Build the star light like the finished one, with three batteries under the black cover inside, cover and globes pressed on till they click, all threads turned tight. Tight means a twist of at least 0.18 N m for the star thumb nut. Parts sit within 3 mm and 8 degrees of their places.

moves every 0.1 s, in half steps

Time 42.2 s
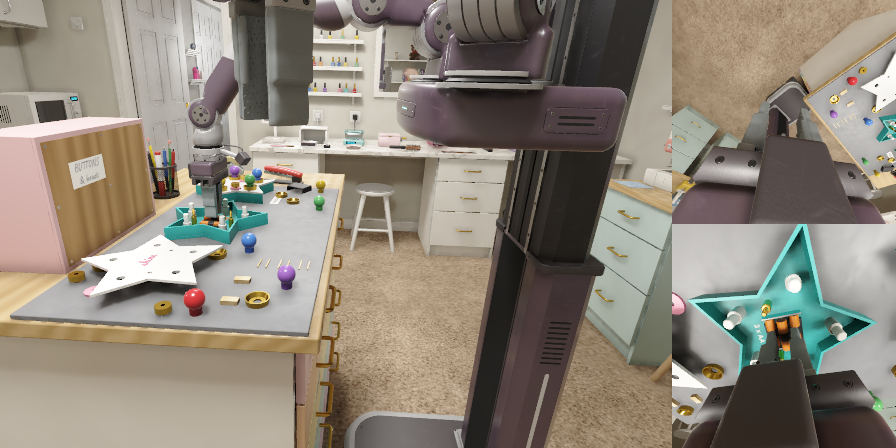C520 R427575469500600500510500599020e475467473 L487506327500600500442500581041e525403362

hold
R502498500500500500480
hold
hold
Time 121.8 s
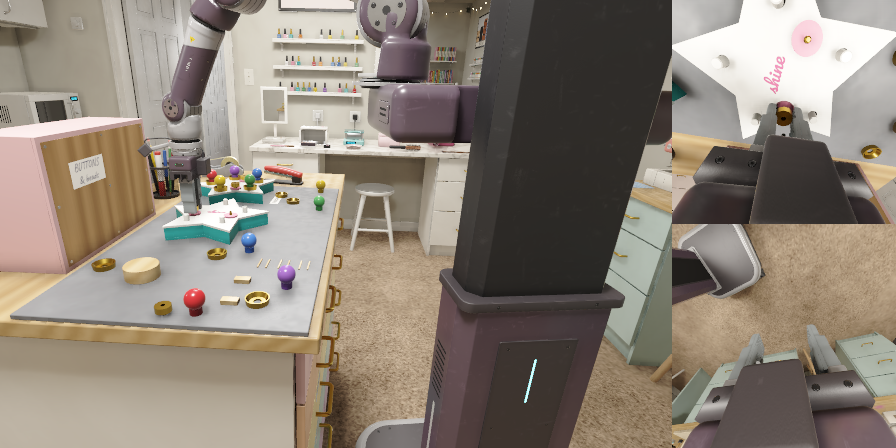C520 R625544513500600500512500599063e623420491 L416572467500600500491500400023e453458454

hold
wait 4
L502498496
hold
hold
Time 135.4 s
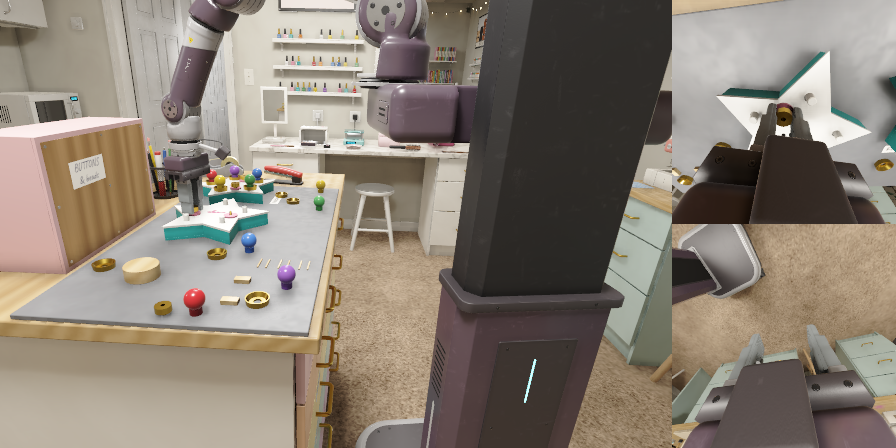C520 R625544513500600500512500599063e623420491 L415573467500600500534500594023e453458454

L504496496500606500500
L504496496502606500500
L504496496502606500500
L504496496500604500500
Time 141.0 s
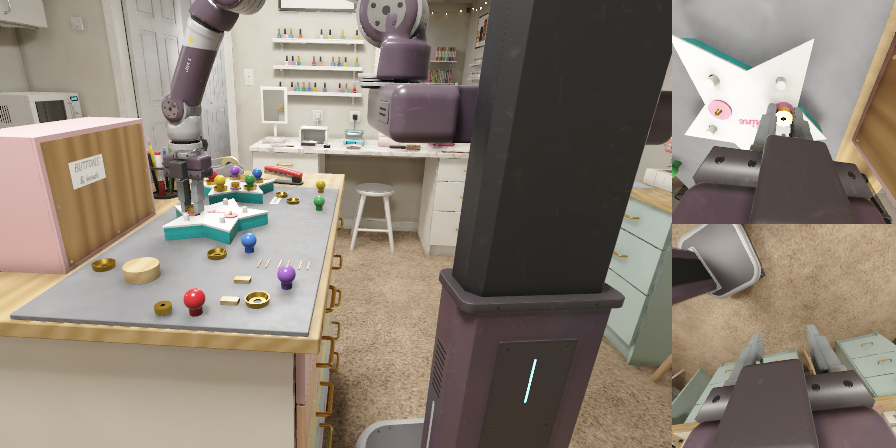C520 R625544513500600500512500599063e623420491 L416573467500600500406500534023e453458454

L504498498500606500500
L504498498500610500500
L504498498500608500500
L504498498500610500500
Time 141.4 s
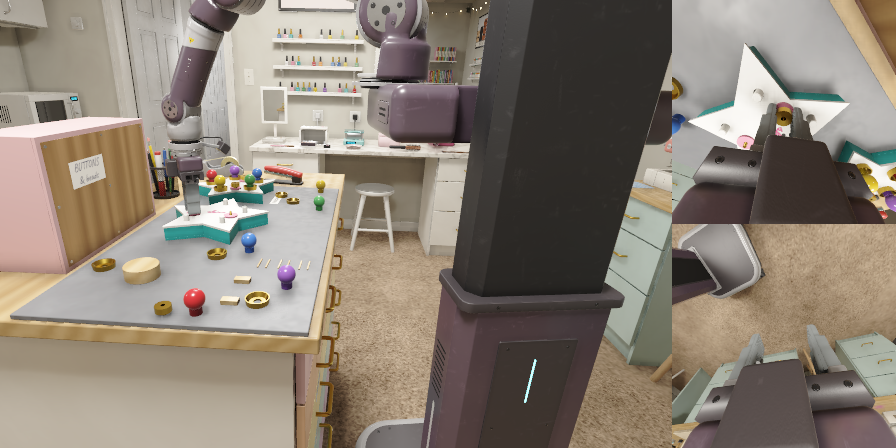C520 R625544513500600500512500599063e623420491 L416573467500600500460500592023e453458454

L504498498500610500500
L504498496502610500500
L504498496502610500500
L504498496500610500500
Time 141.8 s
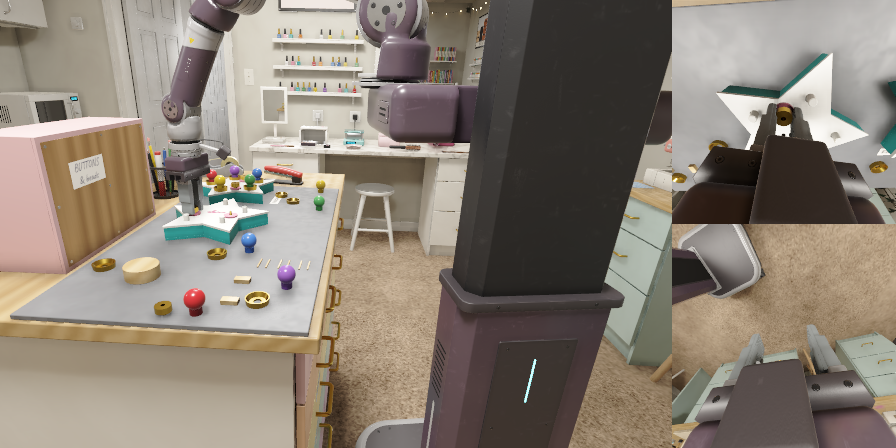C520 R625544513500600500512500599063e623420491 L416573467500600500539500592023e453458454

L504498496500610502500
L504498496500610502500
L504498496500610500500
L504500496500610500500
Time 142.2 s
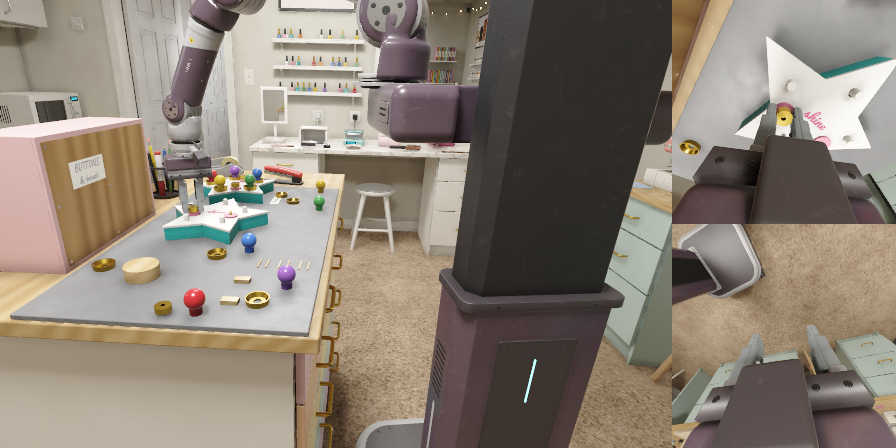C520 R625544513500600500512500599063e623420491 L416573467500600500594500535023e453458454

L504500496500612500500
L504500496500608500500
L502500496500610500500
L502500496500612500500
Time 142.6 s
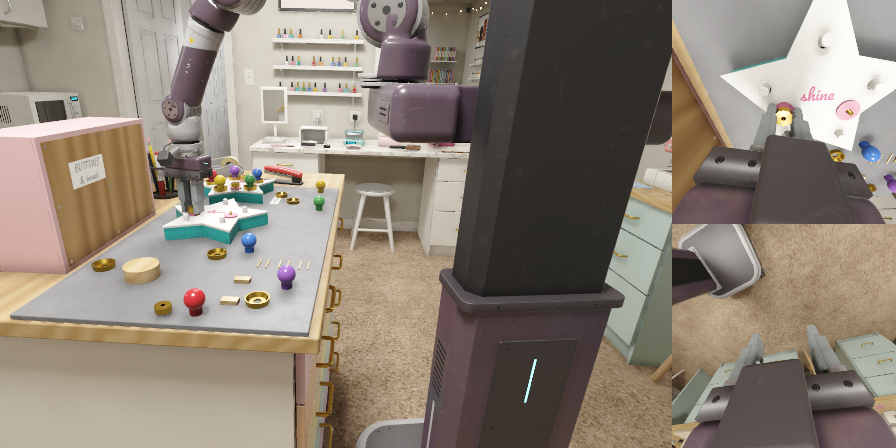C520 R625544513500600500512500599063e623420491 L416573467500600500590500457023e453458454

L502500496500612502500
L502500496500604502500
L504500498500570500500
hold
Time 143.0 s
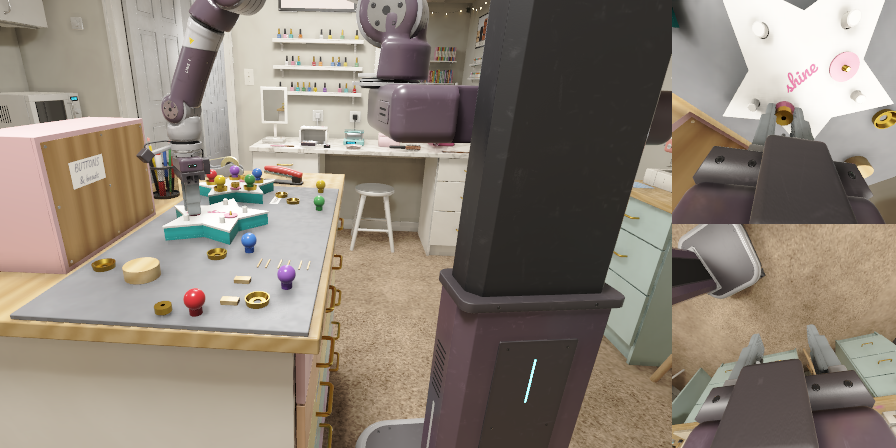C520 R625544513500600500512500599063e623420491 L416573467500600500552500415025e453458454

L504498498500506500500
hold
L504498498500500500510
hold
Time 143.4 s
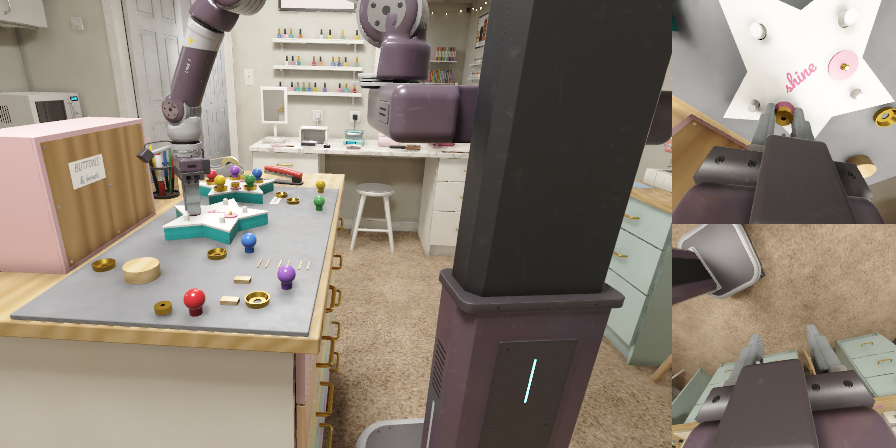C520 R625544513500600500512500599063e623420491 L416573467500600500550500414035e453458454

hold
hold
L500494496
L503472490500498500500
L505450480500488500500
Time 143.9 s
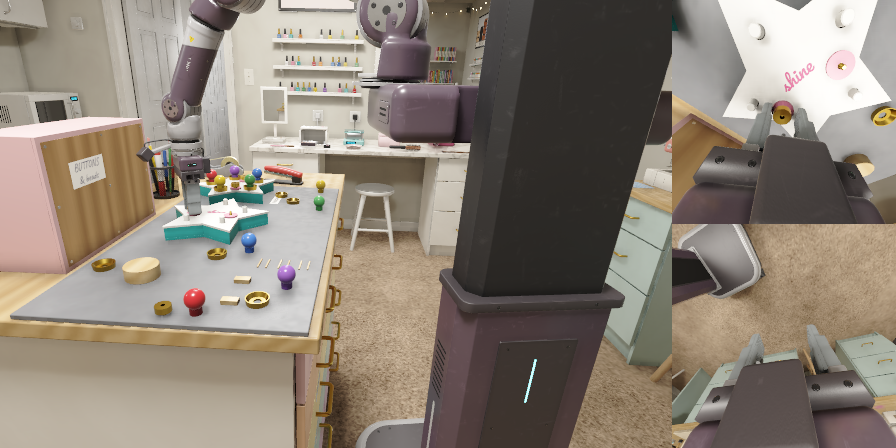C520 R625544513500600500512500599063e623420491 L416571466500600500551500414034e453456453

L511458457500458500500
L519480431500428500500
L520496415500412500500
L520502411500408500500
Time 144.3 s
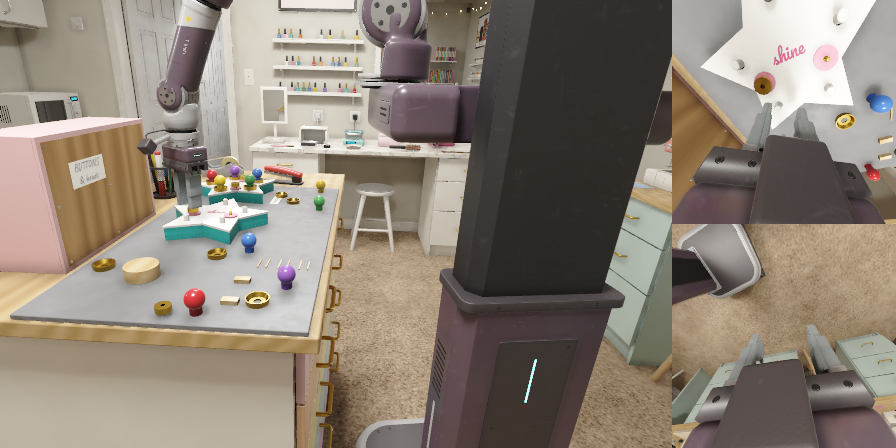C520 R625544513500600500512500599063e623420491 L419566454500600500583501444034e454449445

L521504409498408498500
L523504407498408498500
L523502409498410500500
L521502409500410500500
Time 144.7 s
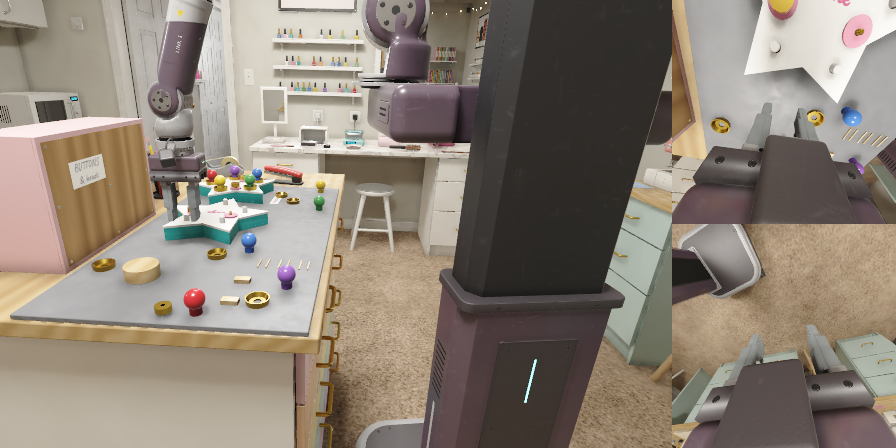C520 R625544513500600500512500599063e623420491 L423567434500600500600500509034e454447433

L520504411500410500500
L523504409498410500500
L523504409498410500500
L520502411500410500500
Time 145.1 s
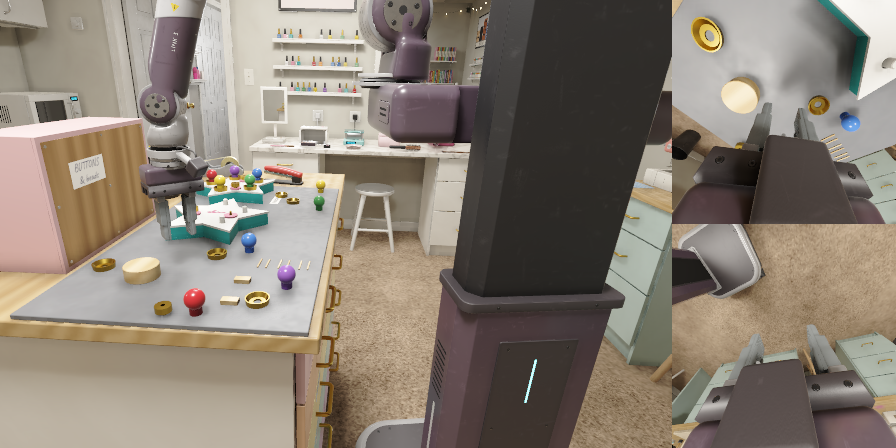C520 R625543513500600500512500599063e623420491 L427568418500600500578500563034e455447420

L520502411500410500500
L522502411498410498503
L521504409498410498500
L521504409498410500500
